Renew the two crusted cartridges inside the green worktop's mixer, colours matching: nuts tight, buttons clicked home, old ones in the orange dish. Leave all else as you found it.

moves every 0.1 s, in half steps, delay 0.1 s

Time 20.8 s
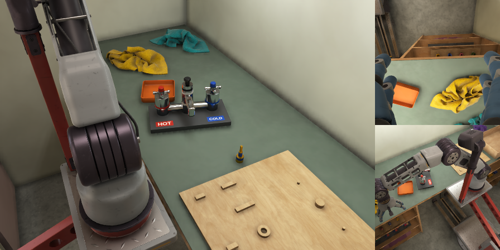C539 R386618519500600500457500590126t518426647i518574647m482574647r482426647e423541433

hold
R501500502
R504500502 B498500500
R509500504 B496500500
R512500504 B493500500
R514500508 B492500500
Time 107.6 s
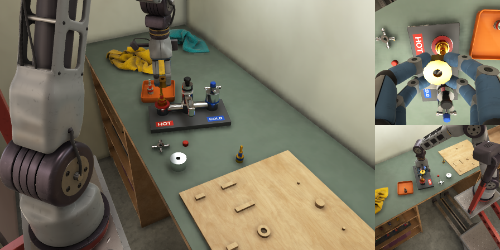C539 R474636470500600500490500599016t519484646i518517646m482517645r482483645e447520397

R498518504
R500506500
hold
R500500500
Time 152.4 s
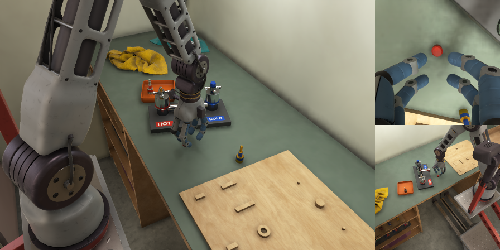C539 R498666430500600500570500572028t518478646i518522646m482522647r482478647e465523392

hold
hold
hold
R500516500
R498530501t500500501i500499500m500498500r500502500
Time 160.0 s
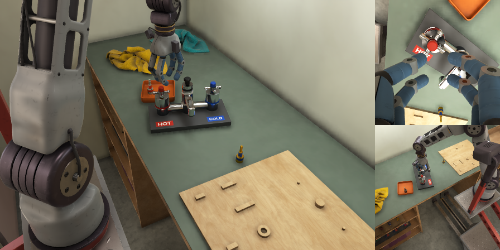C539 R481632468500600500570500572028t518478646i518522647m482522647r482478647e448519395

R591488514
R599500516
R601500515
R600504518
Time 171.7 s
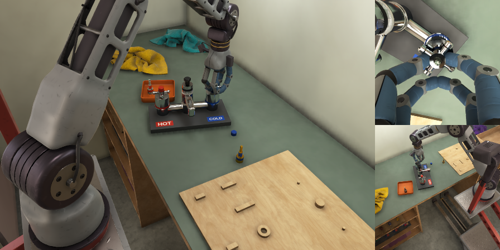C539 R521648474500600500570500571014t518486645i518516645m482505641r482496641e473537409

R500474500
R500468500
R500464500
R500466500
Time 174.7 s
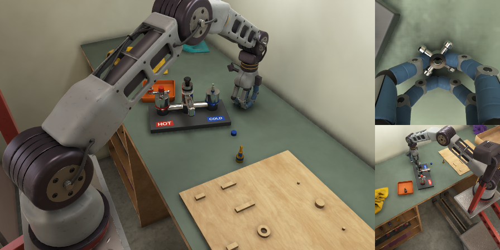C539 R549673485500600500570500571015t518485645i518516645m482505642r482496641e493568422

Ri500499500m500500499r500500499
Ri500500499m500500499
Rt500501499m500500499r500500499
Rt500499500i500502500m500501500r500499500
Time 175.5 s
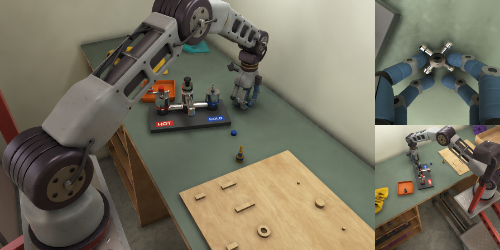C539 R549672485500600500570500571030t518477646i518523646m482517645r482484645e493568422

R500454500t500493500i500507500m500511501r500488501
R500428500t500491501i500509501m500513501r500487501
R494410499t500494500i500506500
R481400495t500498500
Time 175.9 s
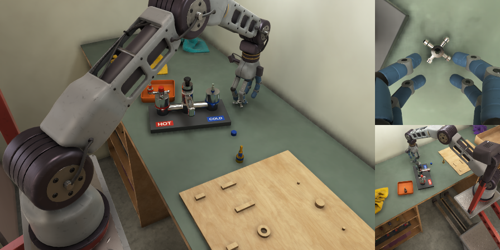C539 R549661485500600500570500571045t518469647i518530646m482528646r482472646e492564420

R463404490i500501500
R441418485
R421436479
R407454475
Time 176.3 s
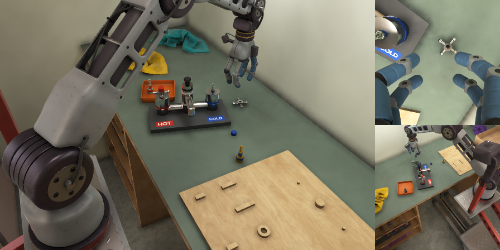C539 R540643483500600500570500571048t518468646i518532646m482532647r482469646e484550415

R406472474
R414496476
R433514480
R464526492
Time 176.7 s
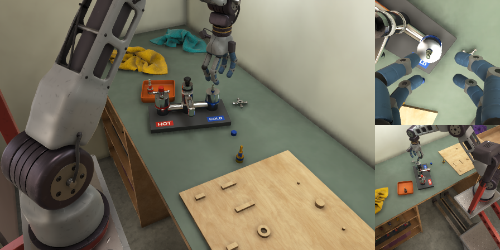C539 R521639477500600500570500571048t518468646i518532646m482532647r482469646e472536409

R489526497
R500518500
hold
hold
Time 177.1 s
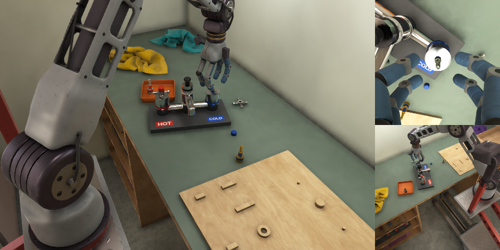C539 R518643477500600500570500571048t518468646i518532646m482532647r482469646e471535409

hold
R500516500
R500536500
R500550500
R500550500t500501500i500498500m500498500r500501500
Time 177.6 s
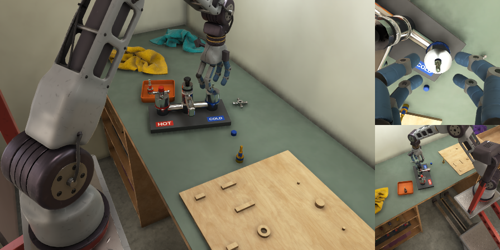C539 R518646477500600500570500571048t518468646i518532646m482532647r482469646e471537410

R500538500t500505500i500495500m500495500r500505500
R500522500m500495500
Rt500505500i500495500m500495500r500505500
Rt500505500i500495500m500495500r500505500
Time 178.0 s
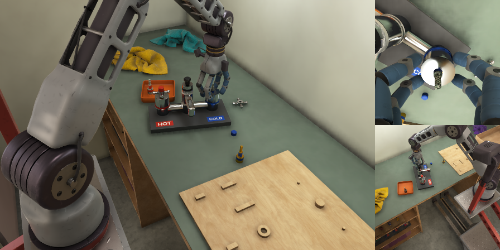C539 R518654477500600500570500571040t518472646i518529646m482528647r482472646e473540412

Rt500505500i500495500m500495500r500504500
Rt501500500i500495500m500499500r500504500
Rt500502499i500497499m500496499
Rt500508498i500489497m500488497r500510497
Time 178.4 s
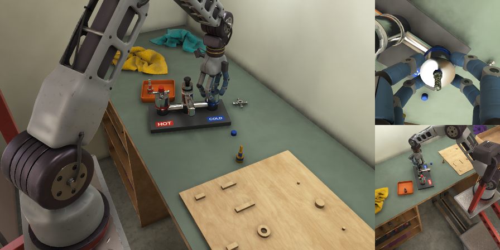C539 R518654477500600500570500571034t518475647i518525647m482525647r482476647e473540412

Rt500514496i500482494m500481494r500517494
Rt500515495i500480493m500480493r500520493
R500498500
R500484500r500518494
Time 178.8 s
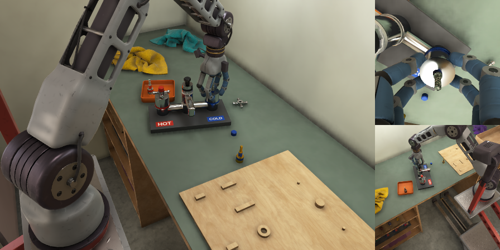C539 R518655477500600500570500571031t519476646i518523646m482523646r482478646e473540412

R501464502
R501436502
R501416502
R499404503500502500500
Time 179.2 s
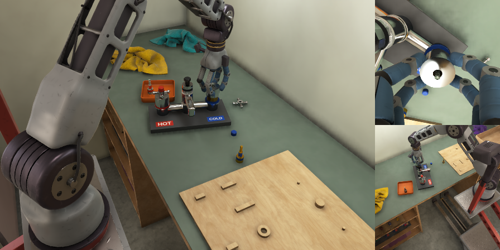C539 R518647477500600500570500571031t519477646i518523646m482523646r482478646e472537410

R501410509500506500500
R502442522500516500500
R507484538498526501500
R509528549498532501500
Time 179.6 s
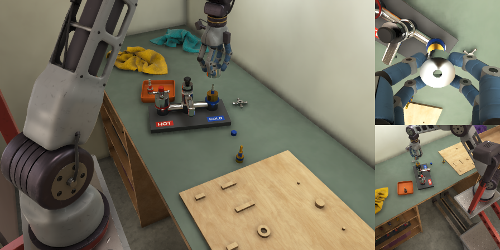C539 R518630479500600501574500567031t519477646i518523646m482523646r482478646e469533407

R509558549499534498500
R507574550499536498500
R508578551500536500500
R508580551502536499500
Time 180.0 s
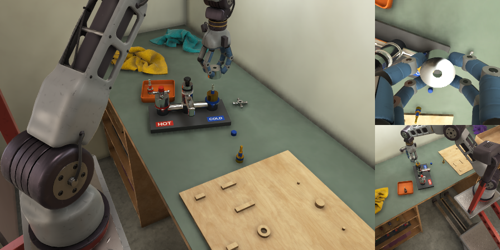C539 R520640489500600499588500547031t519477646i518523646m482523646r482478646e472542416

R508580551502536499500
R508580547502534499500
R508580542500530500500
R502568527500518500500
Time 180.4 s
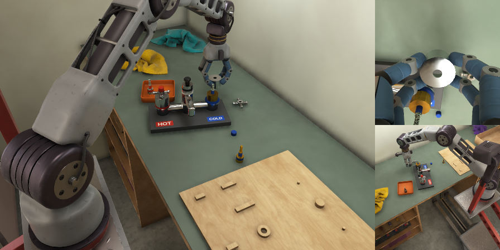C539 R522657500500600500597500523031t519477646i518523646m482523646r482478646e477557426

R501556513502508499500
R502534503
R500522500
R500508500500500500500
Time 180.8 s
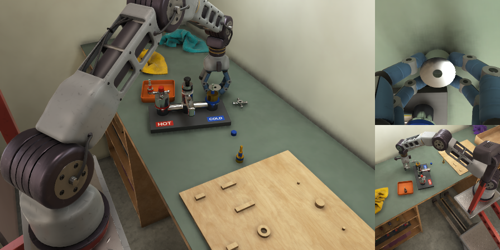C539 R523669504500600500599500514031t519477646i518523646m482523646r482478646e479565431

R500502500
hold
hold
R500500500t500507498i501490497m501490497r501509497
Rt499500500i500499500m500499500r500501500
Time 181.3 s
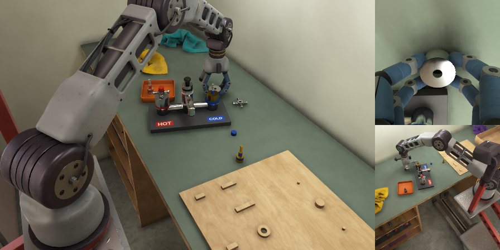C539 R523669504500600500599500514031t519477646i518523646m482523646r482478646e479566431

R500498500t500499500i500501500m500501500r500499500
hold
R500500500t500499500i500501500m500501500r500499500
hold
Rt500495500i500504500m500505500r500495500
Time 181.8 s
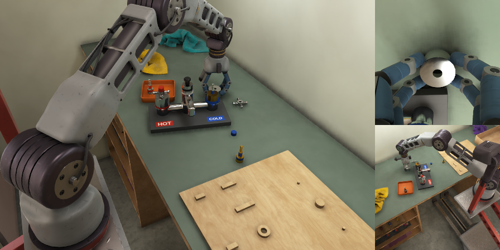C539 R523669504500600500599500514035t519474646i518526646m482525647r482475646e479566431

Rt500492500i500507500m500508500r500492500
Rt500495500
R500490500i500503500m500503500r500496500
R500470500r500499500
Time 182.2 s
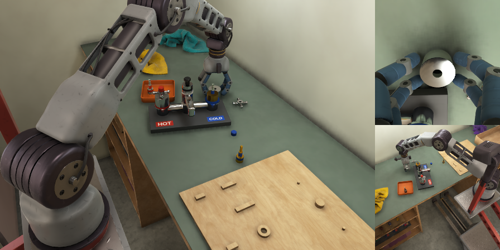C539 R523669504500600500599500514048t519468646i518532647m482532647r482468646e478565431

R500444496500504500500
R498420485500510500500
R496416472500520500500t500503500i500497500m500496500r500503500
R491430456500530500500t500505500i500495500m500495500r500505500
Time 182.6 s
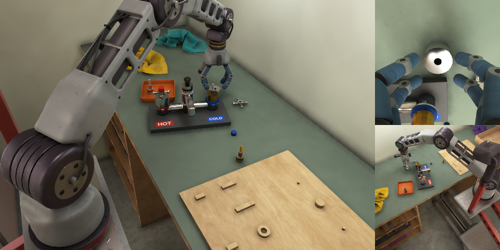C539 R522656502500600500600500509048t519468646i518532647m482532647r482468646e476556426

R491450447500536500500
R491460444500540500500t500504499i500494499m500494499r500506499
R491468444498540501500t500501500i500499500m500499500r500501500
R491470444498540501500
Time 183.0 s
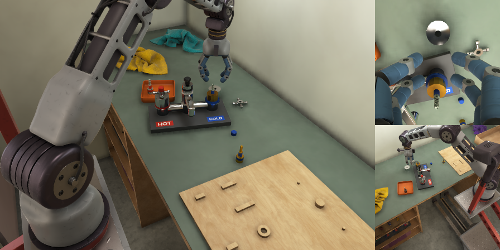C539 R521647492500600501599500486038t519473646i518527646m482527647r482473646e474546419

R491470444498538501500
R491472444500538500500
R493486455500532500500
R495510473498518501500
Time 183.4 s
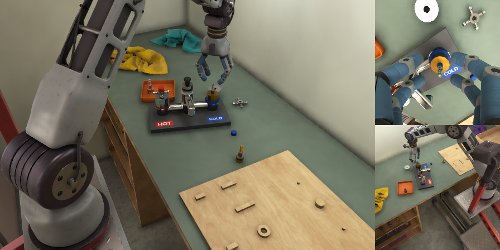C539 R519640480500600500591500458038t519473646i518527646m482527647r482473646e471536410

R498524489498508501500
hold
hold
hold
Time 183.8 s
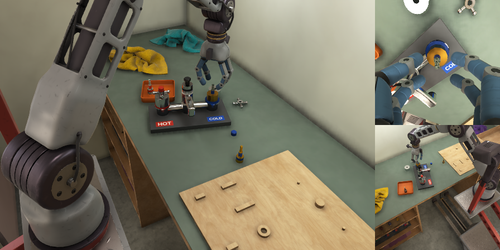C539 R518643477500600500587500450038t519473646i518527647m482527647r482473646e471535409

R498520501
R498540501
R500556500
R500554500t500501500i500498500m500498500r500501500
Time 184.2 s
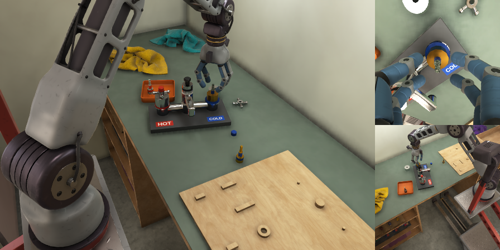C539 R518647477500600500587500450038t519473646i518527647m482527647r482473646e472537410

R500544500t500505500i500495500m500495500r500504500
R500524500m500495500
R500510500t500505500i500495500m500495500r500504500
Rt500505500i500495500m500495500r500504500
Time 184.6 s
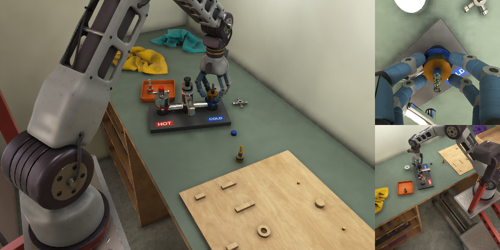C539 R518656477500600500587500450030t519477646i518523646m482523647r482476646e473540413

Rt500504500i500495500m500495500r500504500
Rt499500500i500499500m500495500r500504500
Ri500501500m500499500r500504500
Rt500501499i500499499m500498499r500500501
Rt500510497i500486495m500486495r500511496
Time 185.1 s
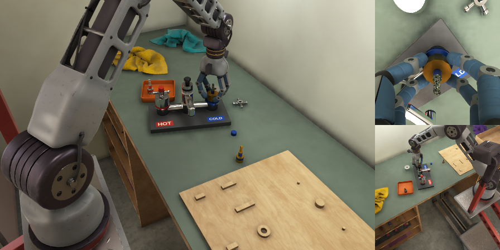C539 R518656477500600500587500450026t518479647i518521647m482519647r482480647e474540413

Rt500517494i500476491m500477490r500521491
R500500500500496500500t500517494i500475490m500475489r500523490
R500500500500478500500t500517493
R500498500500454500500t500518492i500476489m500475488r500523489
R498498501500424500500i500475489m500475488
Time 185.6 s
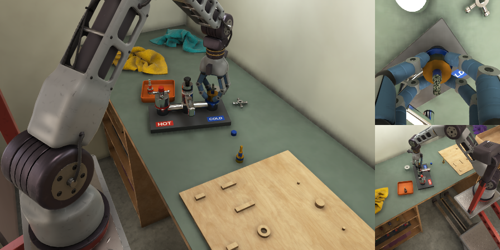C539 R518656477500600500590500456019t519482646i518518646m482516646r482483646e474540413

R498498501500402500500i500474488m500475488r500524489
R498498501500390500500t499519492i500472487m500473486r500525488
R500498500501388502500t499521491i500469485m500470484r500528486
R498498501501388502500
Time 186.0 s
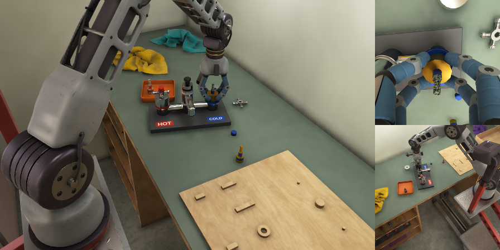C539 R518656477500600500596500529018t520483646i518518646m482516646r482484645e474540413

R498498501500388500500
R498498501500388500500
R498498501500388500500
R498498501501390502500
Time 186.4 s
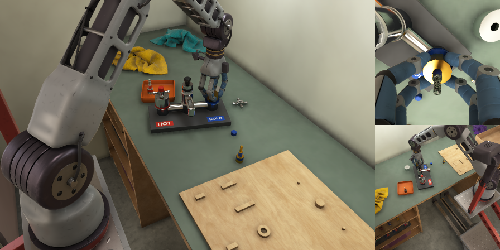C539 R518656477500600500554500584018t520483646i518518646m482516646r482484645e473540413

R497498499501390502500
R497500499500388500500
R497500499500388500500
R497500499498388501500
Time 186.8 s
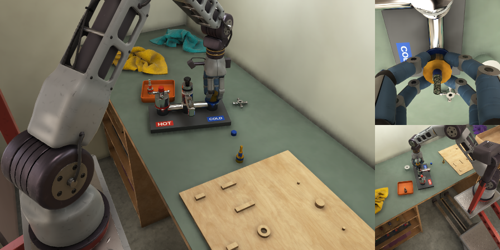C539 R518656477500600500467500594018t520483646i518517646m482516646r482484645e473540413

R499500498498388501500
R499500498500388500500
R499500498501388502500
R499500498500388500500
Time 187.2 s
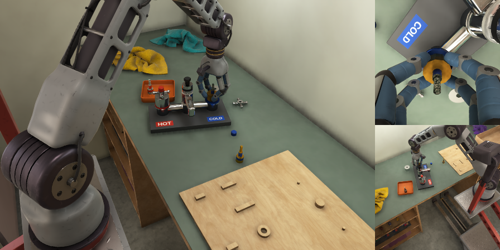C539 R518656477500600500413500550018t520483646i518517646m482516646r482484645e473540413

R499500498500388500500
R499500498500390500500
R501500497501394502500t499516493i501477489m501477489r501522490
R501500497500410500500t499505498i500492497m500492497r500508497
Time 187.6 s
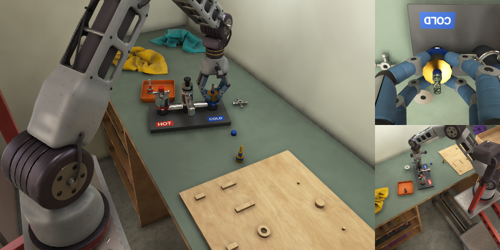C539 R518656477500600500404500472018t520483646i518517646m482515646r482484645e473540413

R502500499500434500500t500499500i500500501m500500501r500500501
R502500499500464500500i500501500m500501500r500499500
R502498499
Rt500499500i500500499m500500499r500500499
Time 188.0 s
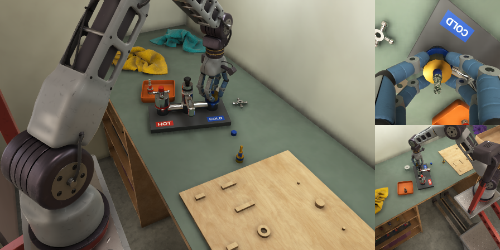C539 R518656477500600500429500429022t520481646i518520647m482518647r482481646e473540413

R502500499500506500500t500497499i500502499m500502499r500498499
R500500500500528500500t499493500i500505500m500507500r500494500
R500500500500554500500i500506501m500508500r500493501
R500500500500582500500i500504501r500493501
